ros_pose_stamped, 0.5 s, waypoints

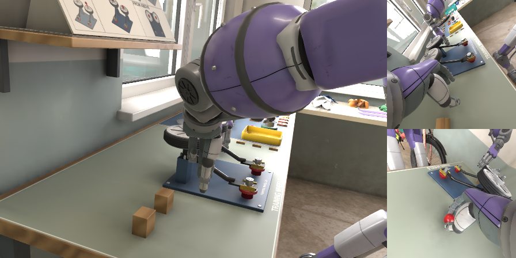R 427 -206 24, 0 0 -100, -25 97 0, 19, tips 15 27 125, 24 62 126, 6 62 125, -10 40 61. L 365 230 102, 0 0 -100, -26 97 0, 45, tips 15 -17 125, 24 -77 125, 7 -77 125, -10 -40 66. Base. Camera 231 756 349, 29 -92 -27, -94 -33 10
right_pose: {position: {x: 0.4272, y: -0.2062, z: 0.0236}, orientation: {x: -0.128, y: 0.992, z: -0.001, w: 0.002}}
right_gripper: {position: 0.0194}
right_thumb: {thumb_x: 0.0153, thumb_y: 0.0272, thumb_z: 0.1246}
right_index: {index_x: 0.0236, index_y: 0.0615, index_z: 0.1258}
right_middle: {middle_x: 0.0058, middle_y: 0.0617, middle_z: 0.1253}
right_ring: {ring_x: -0.0100, ring_y: 0.0403, ring_z: 0.0614}
left_pose: {position: {x: 0.3650, y: 0.2299, z: 0.1025}, orientation: {x: -0.132, y: 0.991, z: 0.001, w: 0.000}}
left_gripper: {position: 0.0448}
left_thumb: {thumb_x: 0.0149, thumb_y: -0.0170, thumb_z: 0.1246}
left_index: {index_x: 0.0240, index_y: -0.0769, index_z: 0.1254}
left_middle: {middle_x: 0.0066, middle_y: -0.0766, middle_z: 0.1250}
left_ring: {ring_x: -0.0099, ring_y: -0.0400, ring_z: 0.0657}
base: {forward: 0.0000, left: 0.0000, turn_left: 0.000}

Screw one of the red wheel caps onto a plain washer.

right_pose: {position: {x: 0.4278, y: -0.2057, z: 0.0355}, orientation: {x: -0.128, y: 0.992, z: -0.001, w: 0.001}}
right_gripper: {position: 0.0044}
right_thumb: {thumb_x: 0.0172, thumb_y: 0.0464, thumb_z: 0.1191}
right_index: {index_x: 0.0218, index_y: 0.0515, index_z: 0.1227}
right_middle: {middle_x: 0.0054, middle_y: 0.0527, middle_z: 0.1215}
right_ring: {ring_x: -0.0101, ring_y: 0.0421, ring_z: 0.0568}
left_pose: {position: {x: 0.3650, y: 0.2300, z: 0.1025}, orientation: {x: -0.132, y: 0.991, z: 0.001, w: 0.000}}
left_gripper: {position: 0.0450}
left_thumb: {thumb_x: 0.0149, thumb_y: -0.0168, thumb_z: 0.1246}
left_index: {index_x: 0.0240, index_y: -0.0767, index_z: 0.1253}
left_middle: {middle_x: 0.0066, middle_y: -0.0772, middle_z: 0.1250}
left_ring: {ring_x: -0.0099, ring_y: -0.0402, ring_z: 0.0653}
